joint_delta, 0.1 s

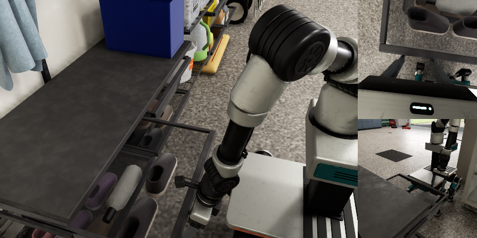R joints -55 59 -12 119 14 -8 35, 369 260 508, 28 0 -96, 0 -100 0, 87. Torso joints 24. Camera 239 756 1320, 24 -75 -62, -95 -31 0

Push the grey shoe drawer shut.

R529523480440486508484500
